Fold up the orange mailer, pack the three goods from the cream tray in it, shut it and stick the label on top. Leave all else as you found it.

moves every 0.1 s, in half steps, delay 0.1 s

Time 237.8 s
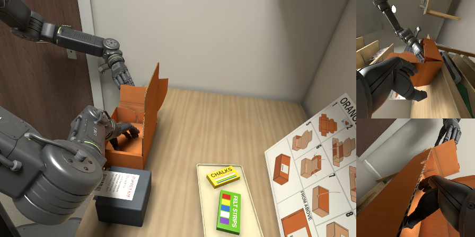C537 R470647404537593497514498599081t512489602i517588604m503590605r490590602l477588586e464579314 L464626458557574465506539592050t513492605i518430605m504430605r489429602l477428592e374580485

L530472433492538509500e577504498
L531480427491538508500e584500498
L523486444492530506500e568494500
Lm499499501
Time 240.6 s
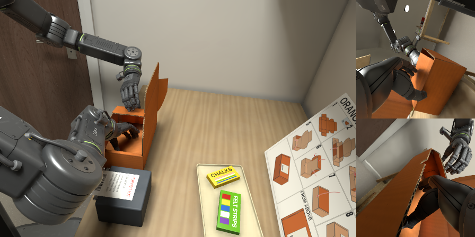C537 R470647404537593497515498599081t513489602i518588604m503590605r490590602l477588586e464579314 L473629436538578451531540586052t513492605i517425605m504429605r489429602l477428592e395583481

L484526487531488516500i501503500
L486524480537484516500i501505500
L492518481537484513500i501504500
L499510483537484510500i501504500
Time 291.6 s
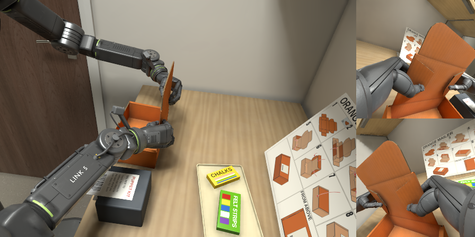C537 R499614396512537592599493490007t513518604i518538604m503537605r490536601l477565592e438593291 L503614429493537408401507510006t514479604i518459605m503461604r490461601l477456591e410586473

R480500485501502507500t500499499i500503501m500503499r500503500l500504500 L486498514501500507500t499501500i499498501m500498500r500497500l500497500
R478498487t500498500i500505502m500504500r500505500l500505500 L485498513501502507500t500503499i500496500m500497499r500496500l500495500
R480500488501500507500t500494499i501516500m500516500r499516501l501506500 L484498516t499506500i501485500m500487500r500484502l499491501e496488517
R480500488t500489500i499528499m500525502r499526502l500512498 L483498514501502504500t499511500i501475498m500477500r500483501l499487501e496488517
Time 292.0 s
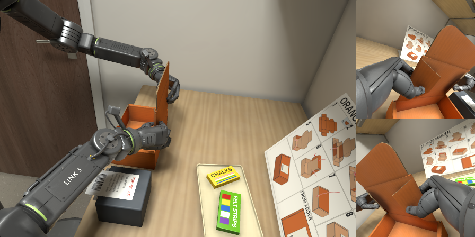C537 R496614394512537592599496489017t512514604i518544606m503543605r490543602l477571592e436592289 L500614431491538408401504511017t513484604i518455605m503455604r491455601l477451591e409585475

R480500488501500507500t501484499i499536495m500525500r500525501l500514496 L484498516501500504500t499516500i500472498m500473499r500481501l499484501
R480500488t501479499i499526498m500521500r500521500l500510496 L485498513501500507500t500513500i499483500m501484501l499486501
R482498476501502504500t501478497i500516500m500518499r500518499l500508496 L489498527t500505500i499495501m500493501r499490500l500488500
R487498456t501484497i500505503m500515500r500514499 L498498544t500499500r499494500
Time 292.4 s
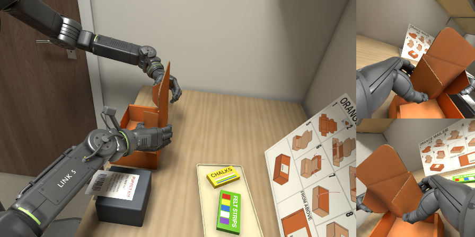C537 R493614392511537592599499489070t513492603i517578603m503572605r489572603l477584588e435592286 L498614434490538408401501511055t512499604i518430605m503431605r490436602l476433593e407583477

R490498438t500496499i500503502r500510499 L504498561
R491500430t499504502i500502501e479468444 L507498567t500497500
R494500424t499507503i500501500e478466443 L511498569t501496500r500499500
R497500424t499506502r500501500 L515498571t501496500
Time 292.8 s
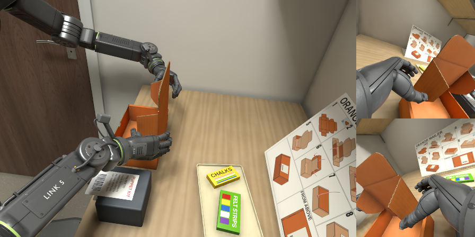C537 R492614382511538592599500488080t513489603i518582605m503582605r489581602l476588586e431587278 L499614444490537408401500511051t512495604i517432605m503431605r490432602l476430592e410581478

R505498431488500502500t500506501 L495500559510502499500t500495500
R512496440474502503500t500505501 L461498543524500498500t500496500
R519494448460504505500t500504500l500499500 L428496529537500495500
R520494452451506507500l500498501 L410496520543500495500
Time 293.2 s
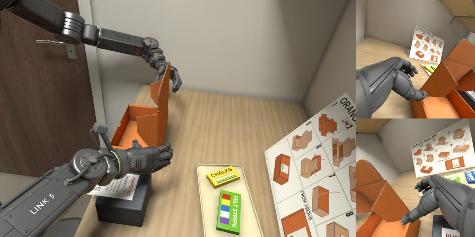C537 R494614372511547588599500487073t512496605i518581605m503582605r489582602l477588586e434579271 L496614453490546412401500511046t513490604i517432605m503431605r490431602l476430592e406578482

R529500457447504508500l500498501 L415498514545500494500
R543506464448504510500l500498501 L434502508543500495500
R558514470448502510500l500498502 L454506504543498495500e451450541
R568516475446502511500l500498502 L469510500544498497500
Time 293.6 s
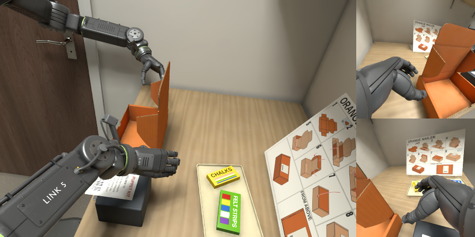C537 R500616365511570571599500484072t512497604i518581605m503582605r489582602l476585587e443571270 L485615455492567426401500510046t513490604i517432605m503431605r490431602l476430592e393572491

R571518479446502511500l500497502 L474510501546498496500
R573518481446502511500 L477510501546498496500
R571518482448502510500e567484556 L477510501545498494500
R573520481448502510500 L477510501543496495500
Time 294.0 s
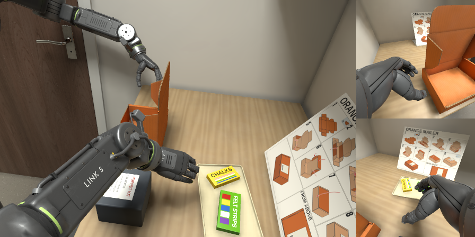C537 R512620362507587548599501483072t512497604i518581605m503582605r489582602l476582589e453568277 L481618456495583445400499508046t513490604i517432605m503431605r490431602l476430592e389564495

R576520481447504508500 L482508500535498495500
R576520481447504508500 L489504499522498498500
R574520482447504508500
R574522482448502510500
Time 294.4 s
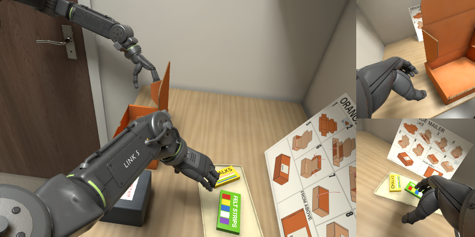C537 R524624358503598521598501481072t512497604i518581605m503582605r489582602l476582589e463566287 L479620456497591458400500507046t513490604i517432605m503431605r490431602l476430592e388562497

R574522482448502510500
R574524482448502510500
R574524482447502508500 L497498497
R572524484447504508500
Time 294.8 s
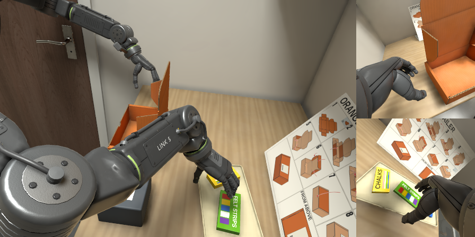C537 R536628354497600493598502480072t512497604i518581605m503582605r489582602l476582589e470565302 L479620457497591458400500507046t513490604i517432605m503431605r490431602l476430592e388562497

R557516487458502506500
R534508490474502503500
hold
R502500496
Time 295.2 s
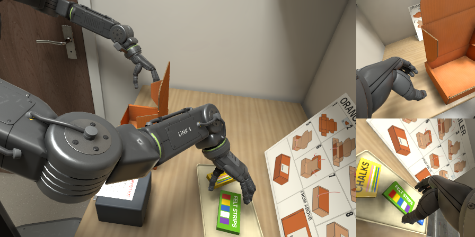C537 R543630352494597475598501479072t512497604i518581605m503582605r489582602l476582589e473564314 L479620457497591458400500507046t513490604i517432605m503431605r490431602l476430592e388562497

hold
hold
R509526498
R519550497e498512544
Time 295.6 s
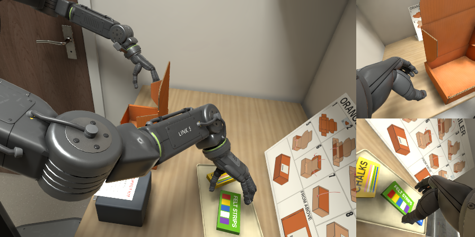C537 R543631352494597475598501479072t512497604i518581605m503582605r489582602l476582589e473565314 L479620456497591458400500507046t513490604i517432605m503431605r490431602l476430592e388562497

R520564496
R517564496
R509558495
R503550497
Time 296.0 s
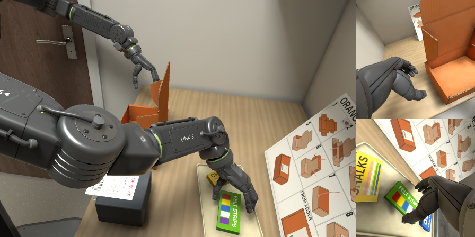C537 R547641352494597475598501479072t512497604i518581605m503582605r489582602l476582589e472568323 L479620456497591458400500507046t513490604i517432605m503431605r490431602l476430592e388562497

R499534498
hold
hold
hold
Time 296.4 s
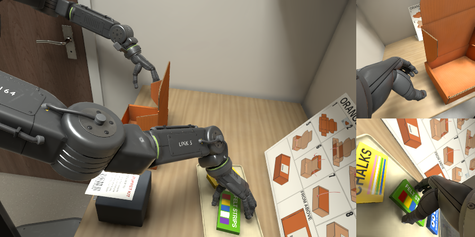C537 R547645352494597475598501479072t512497604i518581605m503582605r489582602l476582589e471570326 L479620456497591458400500507046t513490604i517432605m503431605r490431602l476430592e388562497

R497500497
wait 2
Rt500507500i500495500m500495500r500494500l500496502
hold
Ri500495500l500496502
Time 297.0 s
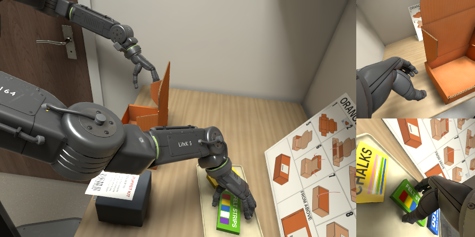C537 R547645352494597475598500479064t512501604i517578605m503578605r489578602l476579590e471570326 L479620456497591458400500507046t513490604i517432605m503431605r490431602l476430592e388562497

Rt500506500i500495500m500495500r500494500l501496501
Rt500506500i500495500m500495500r500495500l501495501
Rt500506500i500495500m500495500r500495500l500495501
Rt500506500i500495500m500495500r500495500l500494500
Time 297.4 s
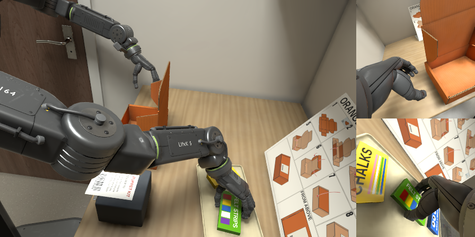C537 R547645352494597475598500479054t512507604i517573605m503573605r489572602l477573592e471570326 L479620456497591458400500507046t513490604i517432605m503431605r490431602l476430592e388562497

Rt500501500i500499500m501500500
Rt501508500i500497500m500499499r500497500
Rt501515499i500493500m500497499
Rt501521498i500490500m500495499
Rt501519498
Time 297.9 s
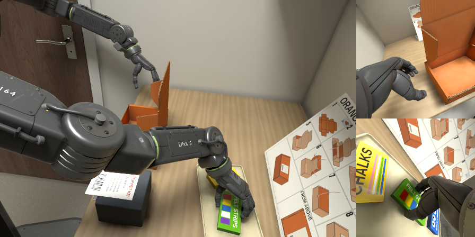C537 R547645352494597475598500479052t513508604i518572605m503573605r489569602l477569591e471570326 L479620456497591458400500507046t513490604i517432605m503431605r490431602l476430592e388562497

Ri500488499m500493499r500497500l500499500
hold
hold
Rt500519497
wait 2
R497470497
R493444498
R467418501
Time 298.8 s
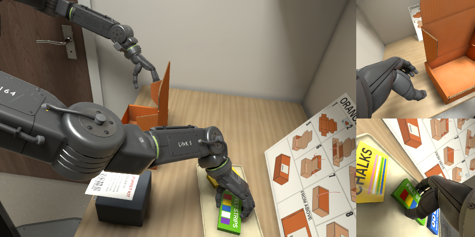C537 R547644352494597475598500479050t513509604i518572605m503572605r489568602l477568591e472569324 L479620456497591458400500507046t513490604i517432605m503431605r490431602l476430592e388562497

R433410504500498500500
R410414508500492500500e503466401
R400426511500484500500e504454411
R401446515500472500500e507446427
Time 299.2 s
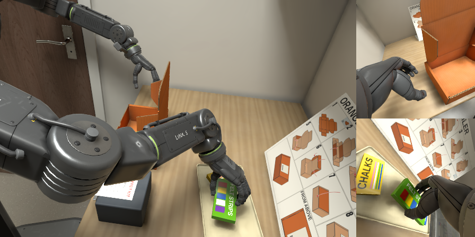C537 R538630353496597475598499481050t513509604i518572605m503572605r489568602l477568591e472564308 L479620456497591458400500507046t513490604i517432605m503431605r490431602l476430592e388562497

R403464518500460503500e507440437
R405476517500454503500e505446446
R405480517498450504500e498456447
R405480517500450503500e491470452
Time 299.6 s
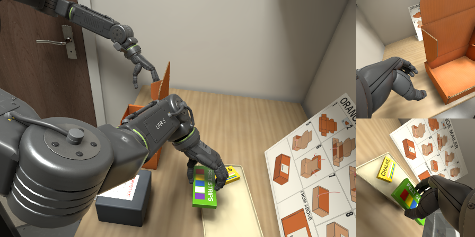C537 R523624356502597474600499502050t513509604i518572605m503572605r489568602l477568591e473555298 L479620456497591458400500507046t513490604i517432605m503431605r490431602l476430592e388562497

R406480519500450503500e489480459
R406482519500450503500
R407482520500450503500
R403486521500448503500
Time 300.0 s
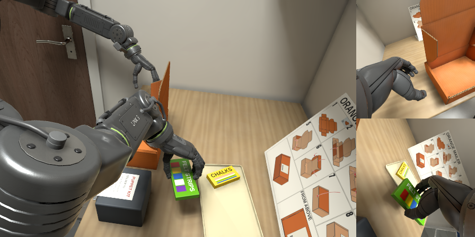C537 R509621359508596475596499529050t513509604i518572605m503572605r489568602l477568591e471552292 L479620456497591458400500507046t513490604i517432605m503431605r490431602l476430592e388562497

R397492523501448502500
R391496523501448502500e488498476
R389498523501450502500e490500482
R389498523500450500500e494500490
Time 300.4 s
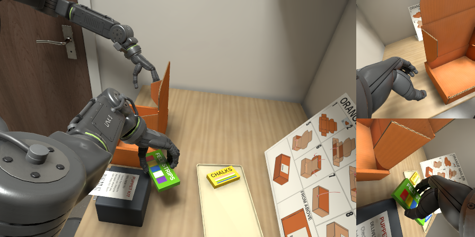C537 R493620363515597478584499554050t513509604i518572605m503572605r489568602l477568591e469552287 L479620456497591458400500507046t513490604i517432605m503431605r490431602l476430592e388562497

R390500524500448500500
R390500524498448501500
R393500525500448503500
R412500532500450503500
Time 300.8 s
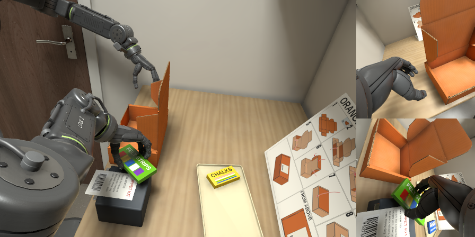C537 R477620367520596483566500575050t513509604i518572605m503572605r489568602l477568591e468553286 L479620456497591458400500507046t513490604i517432605m503431605r490431602l476430592e388562497

R435502541501450502500
R456504550500450500500
R465504555500450500500
R468504558500450500500
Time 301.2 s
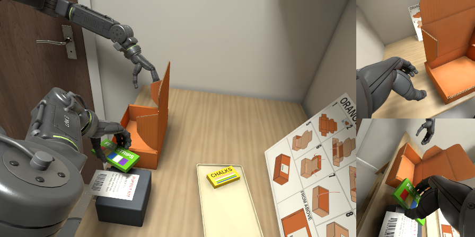C537 R466620374524596489543500590050t513509604i518572605m503572605r489568602l477568591e470554290 L479620456497591458400500507046t513490604i517432605m503431605r490431602l476430592e388562497

R473502564501454502500
R484504587501466502500
R497504609
R507504630t499519497m501494500r501497500
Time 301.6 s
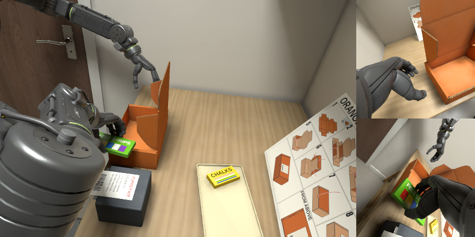C537 R463621385525597494521500598050t513509604i518572605m503572605r489568602l477568591e474554301 L479620456497591458400500507046t513490604i517432605m503431605r490431602l476430592e388562497

R511502632e522514630
R508500597e512508599
R505498556
hold
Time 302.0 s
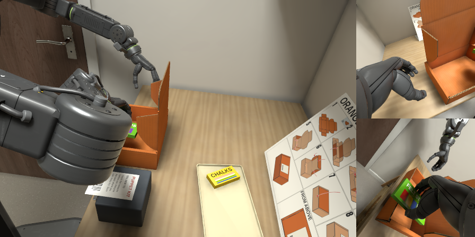C537 R464622404525597494519501598050t512509604i518572605m504572605r490568602l477568591e477556318 L479620457497591458400500507046t513490604i517432605m503431605r490431602l476430592e388562497

hold
hold
Rt501519497m499494499
hold
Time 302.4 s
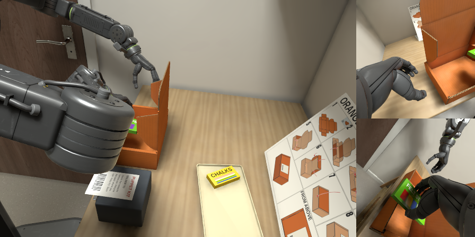C537 R465622406525597495519500598050t512509604i518572605m504572606r490568602l477568591e477556318 L479620456497591458400500507046t513490604i517432605m503431605r490431602l476430592e388562497

hold
hold
R499500496
Rt502519498i499489500
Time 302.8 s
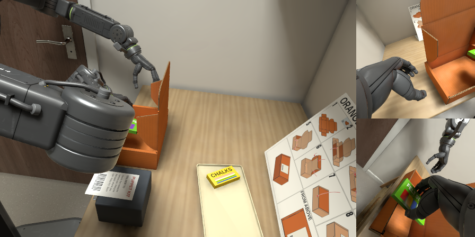C537 R465622406525597495519500598050t512509604i518572605m503572605r490568602l477568591e477556318 L479620457497591458400500507046t513490604i517432605m503431605r490431602l476430592e388562497

hold
hold
R528502521500496500500
R557508543500494500500
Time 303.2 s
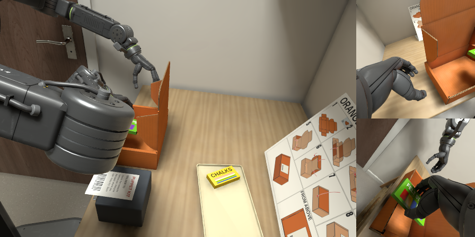C537 R465622406525597495519500598051t513509605i517572606m503572605r490567602l477568591e477556318 L479620456497591458400500507046t513490604i517432605m503431605r490431602l476430592e388562497

R580518558500492500500
R582530557502492499500e504490551
R565552540502494499500
R542572519
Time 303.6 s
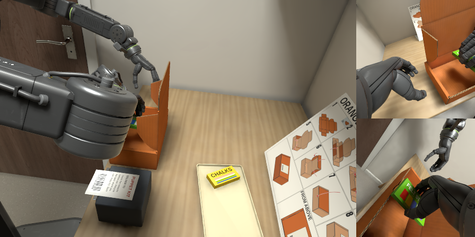C537 R476626414525597496515501599050t513509605i517572606m503572605r490567602l477568591e477555326 L479620457497591458400500507046t513490604i517432605m503431605r490431602l476430592e388562497

R521586503
R507590496
R499578496
R497562497
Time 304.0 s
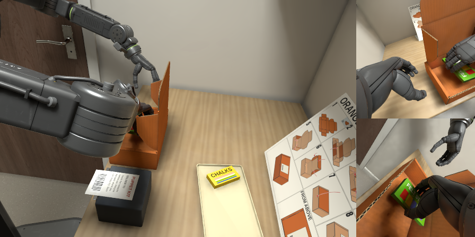C537 R481639416525597496514500599050t513509605i517572606m503572605r490567602l477568591e474563328 L479620456497591458400500507046t513490604i517432605m503431605r490431602l476430592e388562497

R496538498
hold
Rt499519497i500489499m501495500
hold
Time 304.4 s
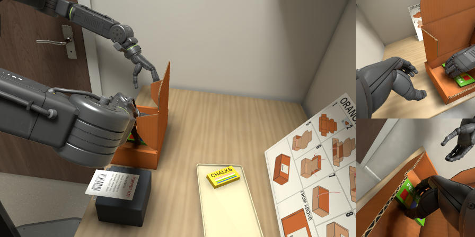C537 R480645416526597496514500599051t513509605i517572606m503572605r490567602l477568591e473566329 L479620457497591458400500507046t513490604i517432605m503431605r490431602l476430592e388562497

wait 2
Rt500514498i500492499m500496499
Rt500505500i500497500m500499500r500499500
Rt500499500i500501500m500501500r500501500l500501500
Rt500499500i500501500m500502500r500502500l500502500
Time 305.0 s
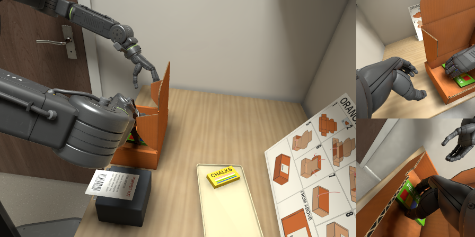C537 R480645416526597497514500599054t512507604i517573605m503573606r490568602l477568591e473566329 L479620456497591458400500507046t513490604i517432605m503431605r490431602l476430592e388562497

Rt500499500i500502500m500502500r500503500l500503500
Rt500498500i500502500m500503500r500503500l500503500
Rt500493500i500506500m500505500r500508500l500506500
Rt500491500i500508500m500507500r500511500l500509498
Rt500493500i500505500m500504500l500506498
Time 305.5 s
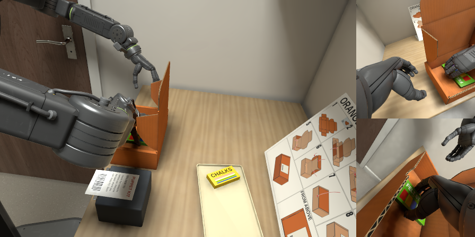C537 R480645416526597496514500599062t512503605i518577605m503577606r490574602l477575592e473566329 L479620456497591458400500507046t513490604i517432605m503431605r490431602l476430592e388562497

Rl500505498
hold
hold
R500494497
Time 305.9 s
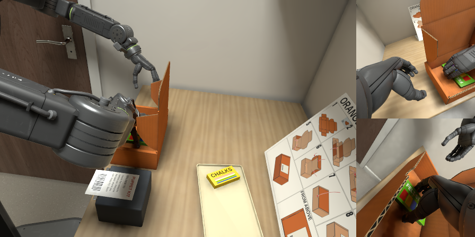C537 R480645416526597496514500599071t512498604i518581605m503580606r490581602l477580590e473566329 L479620456497591458400500507046t513490604i517432605m503431605r490431602l476430592e388562497

R500470497
R500442497e519458495
R499418498e525442492
R495410497
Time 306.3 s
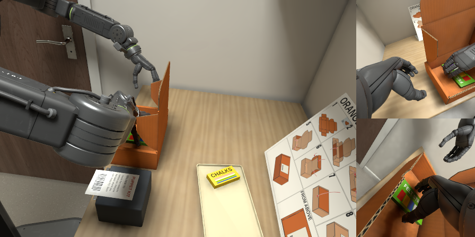C537 R481640416526597497514500599071t512498604i518581605m503580606r490581602l477581589e475562328 L479620456497591458400500507046t513490604i517432605m503431605r490431602l476430592e388562497

R475408489
R451414476
R422432453
R406456428e501494442
